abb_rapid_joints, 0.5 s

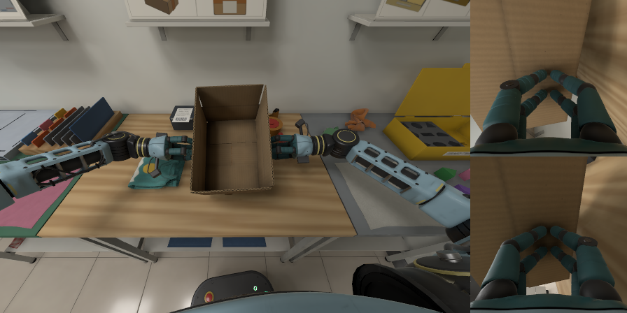R joints 18 69 -28 108 147 -51 71, 462 -162 150, 22 96 -17, 39 -25 -89, 4, tips 19 -10 131, 19 10 131, -19 11 131, -19 -10 131. L joints 88 52 -107 91 0 52 48, 492 56 149, -4 -98 -18, 44 14 -89, 4, tips 19 10 131, 19 -10 131, -19 -9 131, -19 10 131. Torso joints 637. Base. Head -9 49. Camera 131 -12 514, 65 -10 -75, -15 -99 0
T_ROB_R: MoveAbsJ [18.0,68.9,-27.8,108.3,146.6,-50.6,70.6], vmax, fine, tool0;
T_ROB_R: g_MoveTo 4.5;
T_ROB_R: Set_thumb [18.6,-10.3,131.2];
T_ROB_R: Set_index [18.6,10.4,131.5];
T_ROB_R: Set_middle [-18.6,10.6,131.4];
T_ROB_R: Set_ring [-18.6,-9.8,130.8];
T_ROB_L: MoveAbsJ [87.7,52.0,-107.1,91.1,-0.1,51.7,47.9], vmax, fine, tool0;
T_ROB_L: g_MoveTo 3.7;
T_ROB_L: Set_thumb [18.5,10.0,131.0];
T_ROB_L: Set_index [18.6,-9.9,131.3];
T_ROB_L: Set_middle [-18.6,-9.4,131.5];
T_ROB_L: Set_ring [-18.6,10.3,131.0];
Set_torso [636.6];
Set_base [0.0,0.0,0.0];
Set_head [-8.6,48.7];

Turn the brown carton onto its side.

T_ROB_R: MoveAbsJ [22.4,68.9,-34.2,107.3,142.9,-51.2,85.4], vmax, fine, tool0;
T_ROB_R: g_MoveTo 10.3;
T_ROB_R: Set_thumb [18.6,-16.3,132.7];
T_ROB_R: Set_index [18.6,10.3,131.5];
T_ROB_R: Set_middle [-18.6,11.0,130.6];
T_ROB_R: Set_ring [-18.6,-17.4,134.0];
T_ROB_L: MoveAbsJ [90.0,48.4,-112.2,88.6,-0.9,52.9,61.1], vmax, fine, tool0;
T_ROB_L: g_MoveTo 12.1;
T_ROB_L: Set_thumb [18.5,10.2,131.0];
T_ROB_L: Set_index [18.6,-17.3,133.5];
T_ROB_L: Set_middle [-18.6,-18.7,133.8];
T_ROB_L: Set_ring [-18.6,10.3,131.4];
Set_base [0.1,0.0,0.0];
